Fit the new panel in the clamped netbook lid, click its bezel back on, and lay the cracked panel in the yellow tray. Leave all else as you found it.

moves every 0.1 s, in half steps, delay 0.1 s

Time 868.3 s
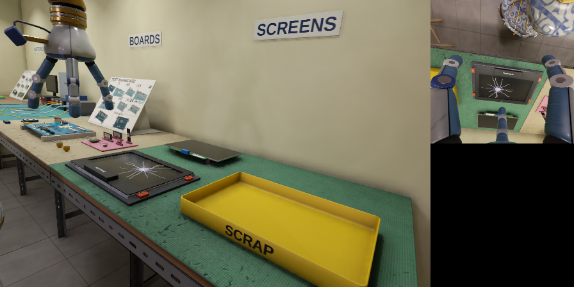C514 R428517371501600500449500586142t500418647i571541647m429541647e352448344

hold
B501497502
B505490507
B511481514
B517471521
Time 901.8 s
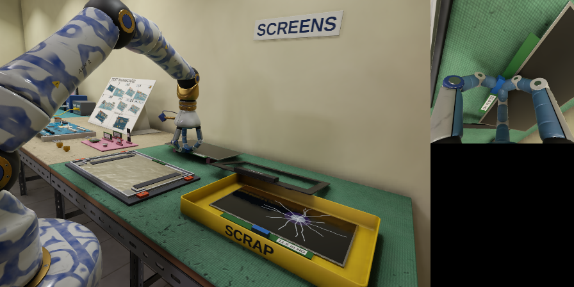C514 R480558451504600505562493578006t500481632i505504633m495504632e445476377

R500458500
R501466498
R500480500
hold
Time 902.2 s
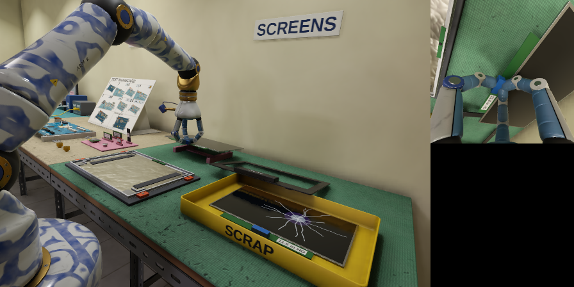C514 R480550451504600505562493578006t500481632i505504633m495505633e444474376

R500498500
hold
R501498498503500499500
R495498492
R486498482
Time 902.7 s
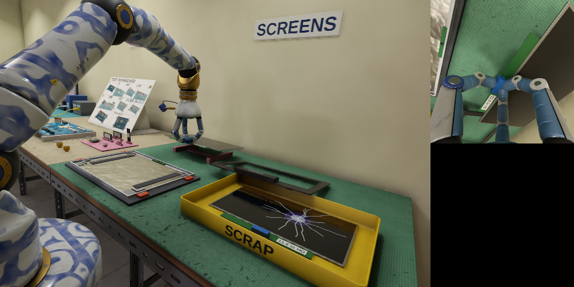C514 R480550451504600506562493578006t500481632i505504633m495505633e444474376

R470496465
R457498447
R445496433
R438496421
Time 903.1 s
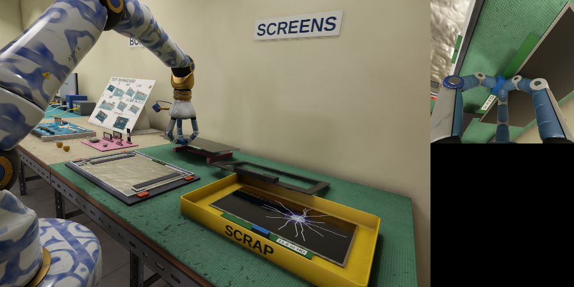C514 R474550444504600506562493578006t500481632i505504633m495504633e441467369

R434496416
R433498415500500500500
R433496415
R433496415
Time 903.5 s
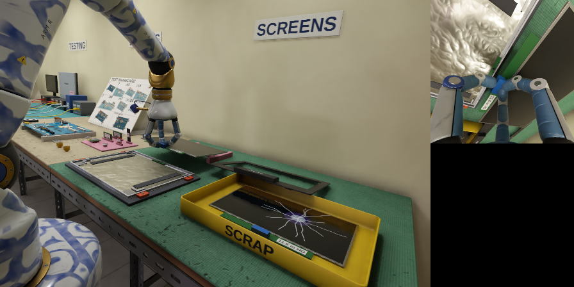C514 R461550428504600507562492578006t500481632i505504633m495504633e433456354

R433496415500500500500
R433498415
R433496415
R436498418499500502500
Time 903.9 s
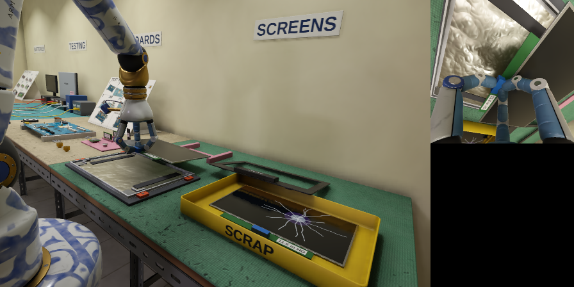C514 R447550410504600508562491578006t500481632i505504633m495504633e427450336

R441500425
R451506439
R468516461
R484522481
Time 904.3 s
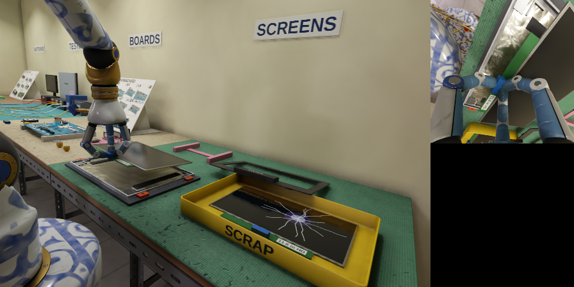C514 R435551394503600508562492578006t500481632i505504633m495504633e424448321

R494522494500500500500
R498516499
hold
hold
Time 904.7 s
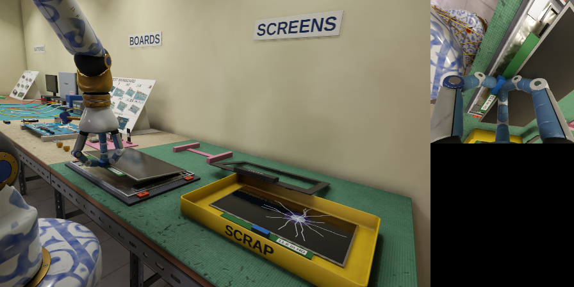C514 R433556392503600508562492578006t500481632i505504633m495504633e424448321

R500498500
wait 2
R497502501
R496506502503500499500
R496510502
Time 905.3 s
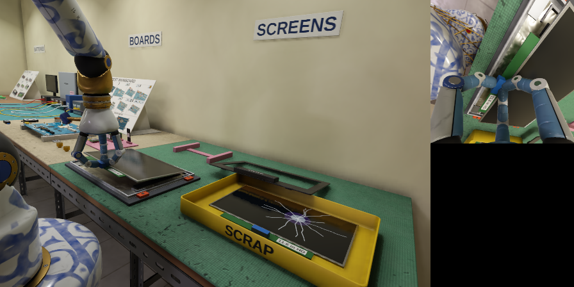C514 R433556392503600508562492578006t500481632i505504633m495504633e424448322

R498510499
R501508498
R505504496501500498500
R504504498499500497500
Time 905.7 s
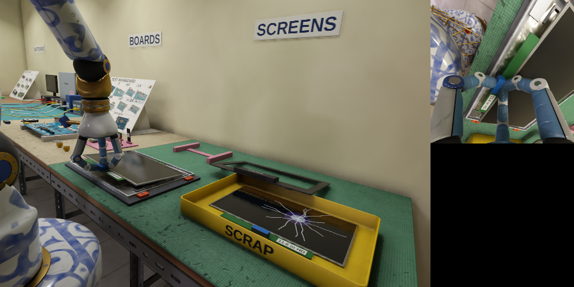C514 R432559392503600508562492578006t500481632i505504633m495504633e424448323

R500504500498500496500
R500504504
R501504506499500497500
R502508504
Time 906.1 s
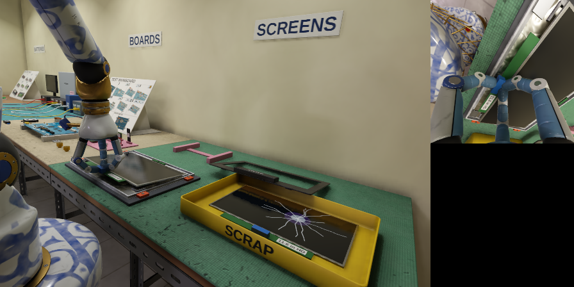C514 R433560392505600507562492578006t500481632i505504633m495504633e424448325

R501512503
R501512503
R499508502
R499504502
